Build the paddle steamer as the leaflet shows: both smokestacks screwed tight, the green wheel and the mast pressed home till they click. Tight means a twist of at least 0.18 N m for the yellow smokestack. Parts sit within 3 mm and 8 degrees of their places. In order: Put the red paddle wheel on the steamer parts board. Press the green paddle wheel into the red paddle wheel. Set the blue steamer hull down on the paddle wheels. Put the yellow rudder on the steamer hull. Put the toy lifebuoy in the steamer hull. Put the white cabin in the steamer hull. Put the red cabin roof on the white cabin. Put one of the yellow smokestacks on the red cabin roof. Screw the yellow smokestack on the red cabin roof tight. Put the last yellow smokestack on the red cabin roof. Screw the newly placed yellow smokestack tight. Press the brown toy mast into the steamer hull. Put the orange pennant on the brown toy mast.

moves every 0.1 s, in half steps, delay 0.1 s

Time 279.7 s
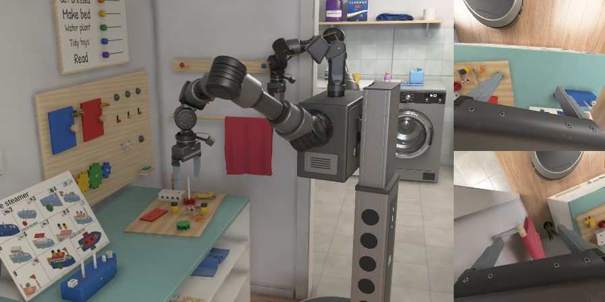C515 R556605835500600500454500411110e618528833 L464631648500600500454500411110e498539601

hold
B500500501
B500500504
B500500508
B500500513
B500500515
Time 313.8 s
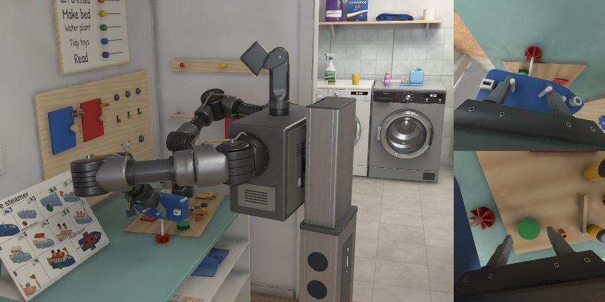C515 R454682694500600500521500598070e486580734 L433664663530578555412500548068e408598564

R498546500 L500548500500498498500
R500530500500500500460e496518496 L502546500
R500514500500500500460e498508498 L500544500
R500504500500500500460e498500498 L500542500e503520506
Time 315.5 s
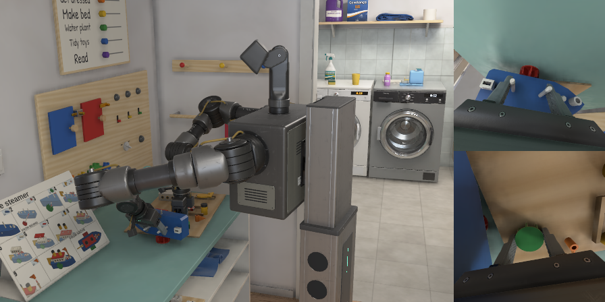C515 R453692693500600500520500598051e484587733 L432682663530577556412501547068e409608566

R493400491500480500500
R488394481500466500500
R481390474500454500500
R477392470500448498500
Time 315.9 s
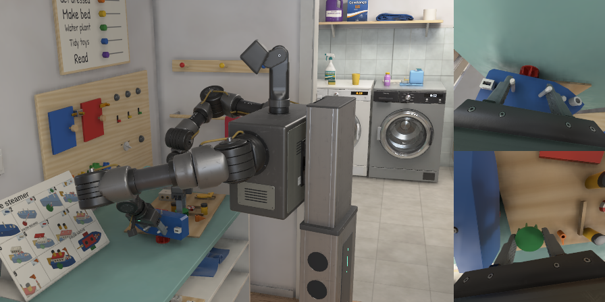C515 R452676692500600500509500600051e485575733 L432682664530577556412501547068e409608566

R468408457500442498500e491422447
R454430442500442500500
R443460423500442500500
R438488419500448500500
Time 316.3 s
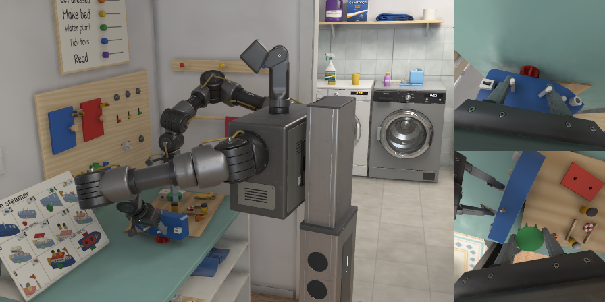C515 R447659686500600500477500597051e484560724 L433682664530577555412501547068e409607566

R452520438500462500500
R473538466500480502500
R491534489500492502500
hold
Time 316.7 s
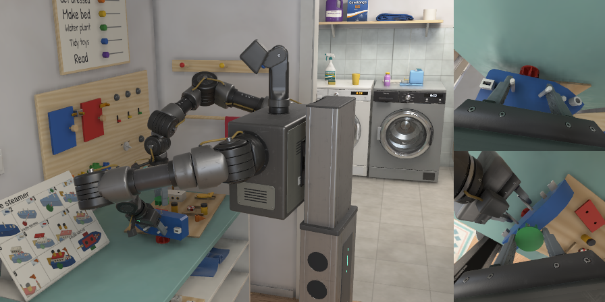C515 R437659672501600501448500585051e477562710 L432682663531577556412501547068e410608566

L502498500
hold
hold
hold
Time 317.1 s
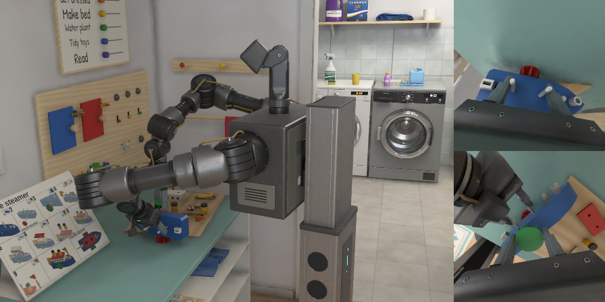C515 R437661671500600501447500585051e477563709 L433682663530577556412501547068e409607566

R500502500
R500504498
R500508496498500498500
R500510498
R500512500
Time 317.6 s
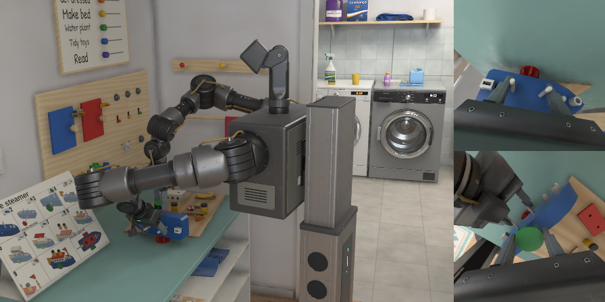C515 R436662671500600500447500585051e477564709 L433682663530577555412501547068e409607566

R500512502
R500512500
R500512500
R500510500
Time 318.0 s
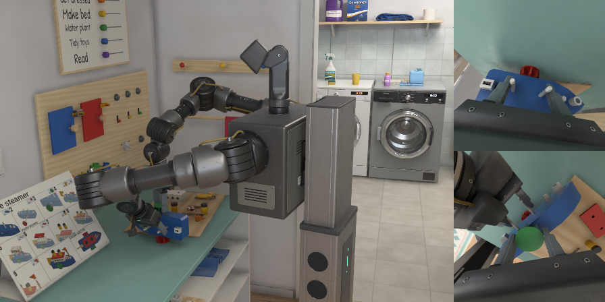C515 R436665671501600500447501585051e476566709 L433682663530577555412501547068e409607566

R502510500
R502512500
R502512500
R500514500
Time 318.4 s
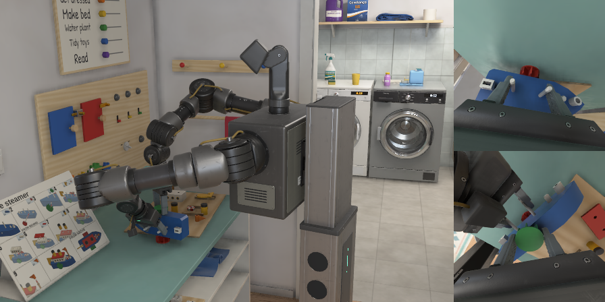C515 R436667671501600500447501585051e476567709 L433682663530577555412501547068e409607566

R500518502
R500522502
R498502500 L498500500
R500500502
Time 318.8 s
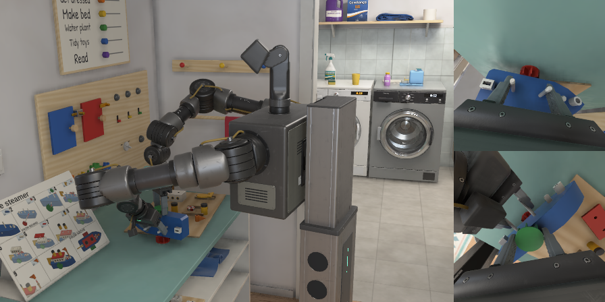C515 R436667671500600500447500585051e475568709 L433682663530578556412501547068e410607566

hold
hold
hold
hold
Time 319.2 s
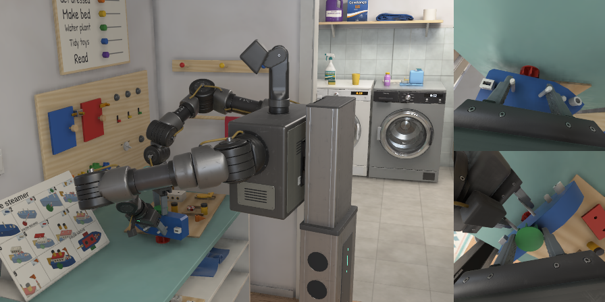C515 R436667671501600500447501585051e476568709 L432682663531577556412501547068e410608566

hold
R502496500
R502494500
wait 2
R500496500
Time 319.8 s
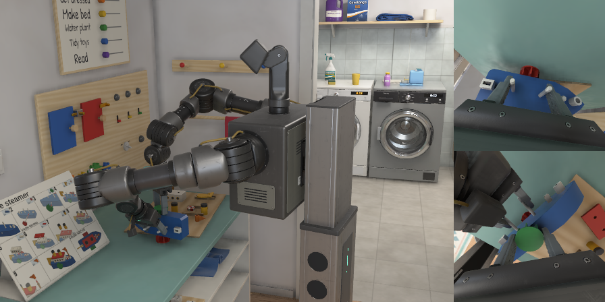C515 R436666671500600500447501585051e476567709 L432682663531577556412501547068e409608565

hold
hold
R502500500
R502502500502500500511
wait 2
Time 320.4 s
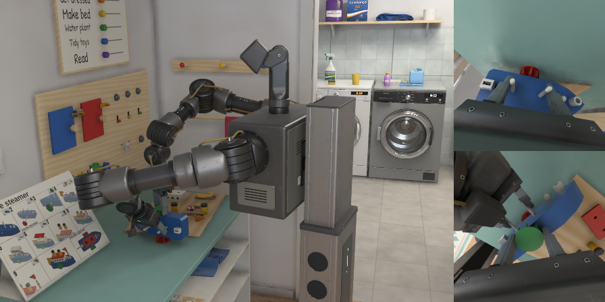C515 R436667671500600500447501585051e476568709 L432682663531577556412501547068e410608566

hold
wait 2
R500464502
R503432506500502500500
R515428533500508504500
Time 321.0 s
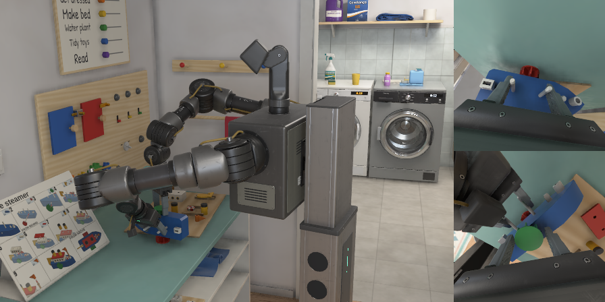C515 R436665671501600500447500585062e476567709 L432682663531577556412501547068e410608566

R532458563501514508503
R543490592501520512500
R546510604501522514505 L500494502
R548522606501522514500 L500468502498504502500
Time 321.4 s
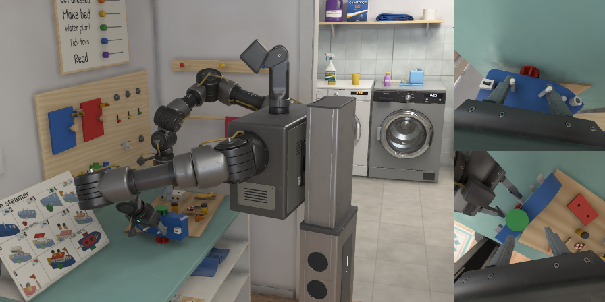C515 R441656681496600501454497589062e483559720 L432682663530577556412501547068e410608566

R548524604501522514500e561508597 L502442500497512506500
R548524604501522514500e567510592 L502442498491532513500
R550524606499522514503e573514590 L503466494486550519500
R550524608499522512500 L499484492484560524500
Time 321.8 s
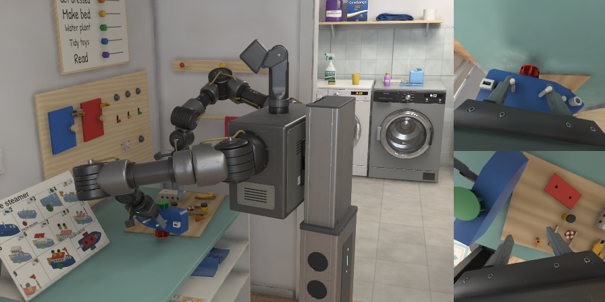C515 R449659699488599503466493594067e494561740 L432675663531579552414499551068e408600568

R548524606499522514500 L499490492482562524500
R548524606499524514500 L497492490484562526500
R548520602499522514500 L497490490484562526500
R548520600497522514500 L495490492488562527500
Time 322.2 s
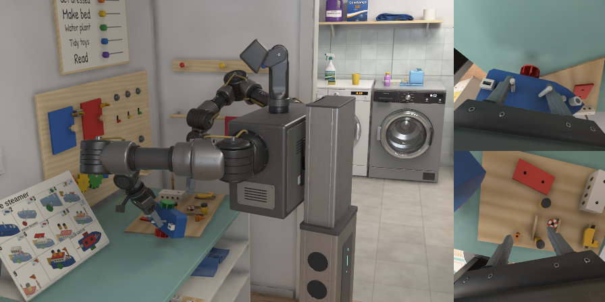C515 R459665722478597505483491598070e511565757 L432672661534590526446496584068e409588584

R545520596497520514503e610546564 L493490495491562529500e525442572
R543522596497520514500e612550558 L493492495495562531500e528446562
R543520592497518512500 L491490495497560530500e527450554
R541518591497518512500 L492490497501560530500e524456542
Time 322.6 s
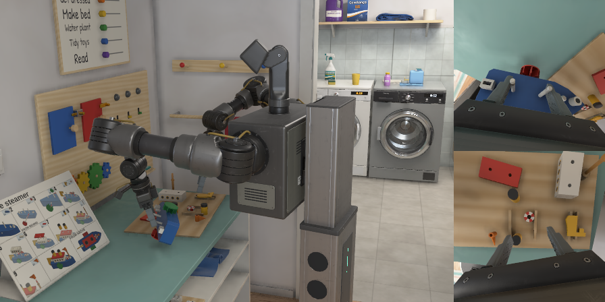C515 R468669741470595507498492600073e532574769 L431671660522597507486496599068e414577598

R540516589497518512500 L492488497503562528500
R540516587497518514500 L492488499507562528500
R540518587497518514500 L492488501507562529500
R540518585497518512500 L492490503509560529500
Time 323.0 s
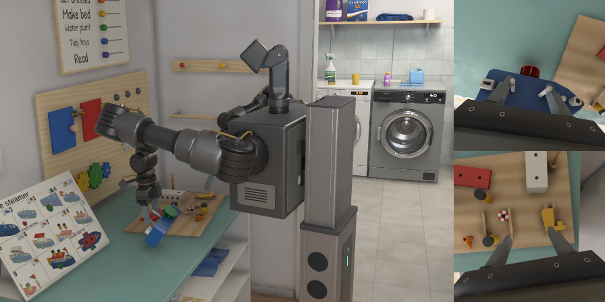C515 R475672757464593509509494599073e552580775 L430669660507600503523496597068e418569604

R536516581497516512500e581536504 L492490505511562527500
R525510552e558528501 L490492505514562525500
R512504523 L491494507518562522500
R500498502 L493496507522562518500
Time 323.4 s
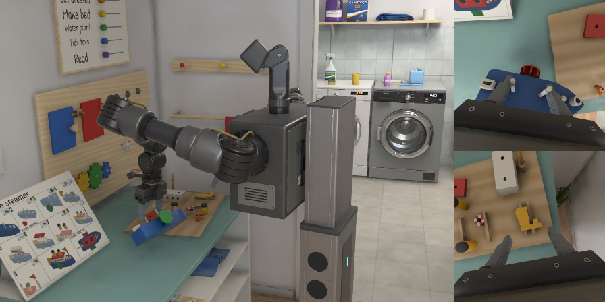C515 R482675773457590511520498598073e567586776 L428668660489599510561499579068e419565604

R498500498500502500500 L493498507526562516500e474508440
L497502506527560512500e469520427
L501502508529560507500
L505504508529562505500
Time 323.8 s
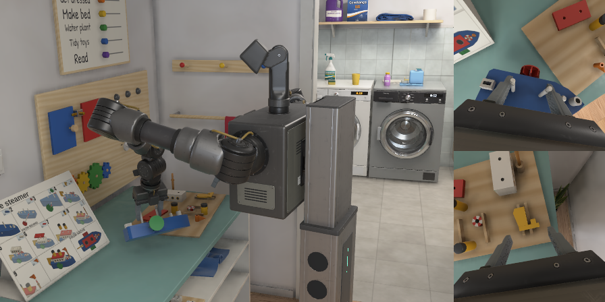C515 R482676774457589511522498598073e568587776 L426668662485593534590499543068e415566594

L505504508530562503500
L507504505532562501500e477552410
L507502505532562499500
L509502505532562495500
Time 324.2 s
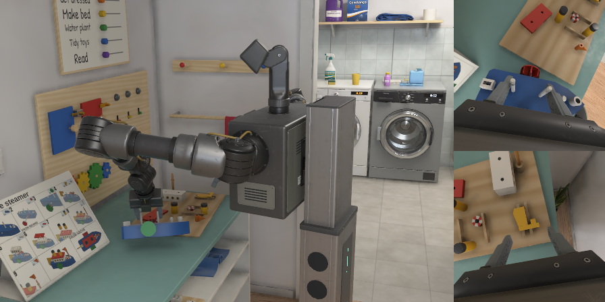C515 R482676774457589511522498598073e568587776 L427669664501584554600497502068e409576577

R502500500 L511504505531564493500
L510504503531564491500
L510508499529560491500e497554484
L508522497521544492500e498556500
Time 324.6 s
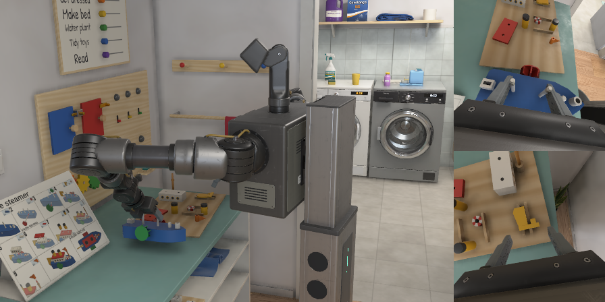C515 R482676774457589511522498598073e568586776 L429670665529571564592498460068e408585567

L504536498512526495500e501550508
L502528500
hold
hold
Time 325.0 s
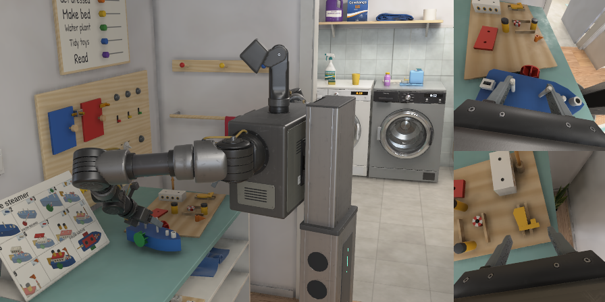C515 R482675774457589511522498598073e568586776 L430674665545563563581500441068e408594568

hold
L500498500
hold
R494510501 L500500502
R484530503500498498500 L502504502502502500500
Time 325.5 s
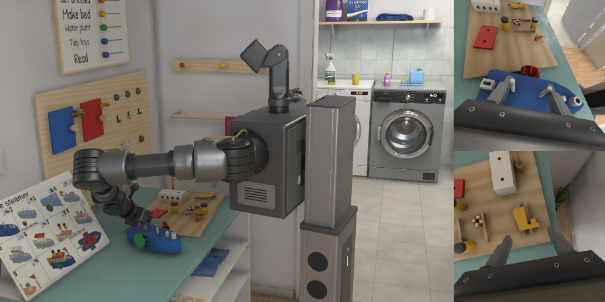C515 R482676774457589511522498598073e568587776 L430675665545563563581500441068e408594568

R474548504 L502508502
R472556507502498496500 L500510500
R474548504 L500508500
R482534504 L500506500
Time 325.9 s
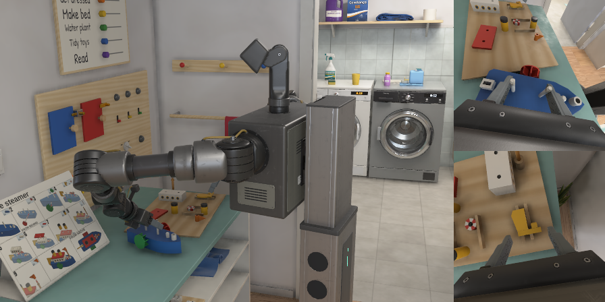C515 R478683775458590511520498598073e561590776 L430677665546563563581500441068e408596569

R490518501 L502504500
hold
R500500500
hold
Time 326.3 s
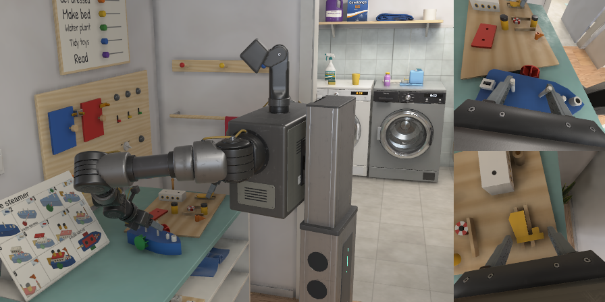C515 R476688775459590511520497598073e557592776 L430678665546563563581501441068e408596569

R500500500500500500460
R500500500500500500460
R500500500500500500460
R500500500500500500460
R500500500500500500490
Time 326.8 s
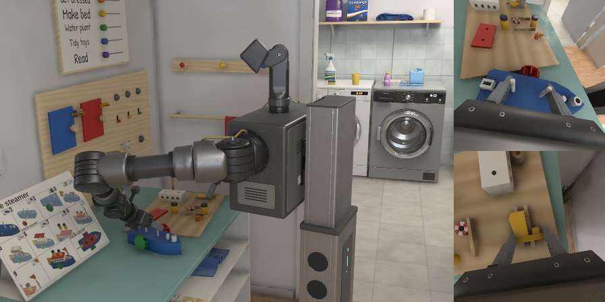C515 R476688775458590511520497598055e557592776 L430678665546563563581501441068e408596569

R500500500500500500490
R500500500500500500490
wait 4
R498464496498502500500 L500500500500500500519
R493432485492508501500
R470426457476520504500
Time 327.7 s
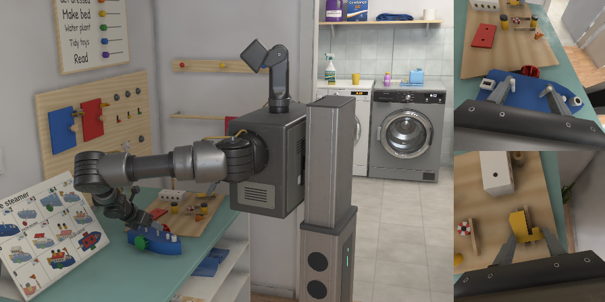C515 R475685775458590511521498598054e557591776 L430678665546563563581501441068e408596569

R449452424460534506500e468482497 L498498496e498502500
R433472406448542507500e451494495 L488486483e499488484
R431480402446544507500 L475472468
R431480402446544505500 L463464451502500498500
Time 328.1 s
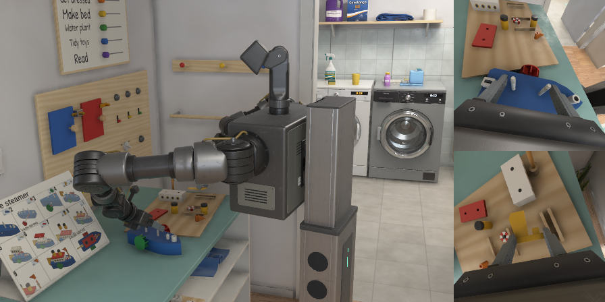C515 R466676761456590497542524588054e553588776 L429677663546563563581500441087e408596568

R434484400446544503500 L458470442504500496494
R432486400444544499500 L451482432507500493500
R430490400443542497500e445524487 L447492429509500491490
R433494402441542493500e444526485 L443496425511502491500
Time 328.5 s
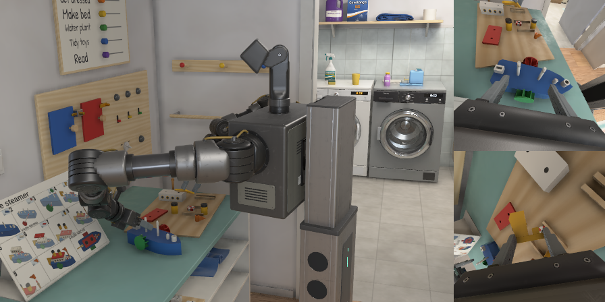C515 R453673742451585478564551558054e544591774 L421671652547560565581500441076e408592557

R433494402441540489500 L447496431511502491500
R433496402441540487500 L465498451
R431494402443538487500
R433496402442536485500
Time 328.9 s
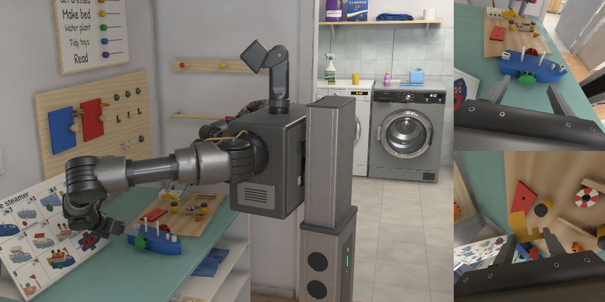C515 R440672723449576460578560516054e532597771 L412671640551553568580500440077e410594548

R433496404442536483500
R433496402442534479500e442550463
R432494400440532478500
R433494402439528476500
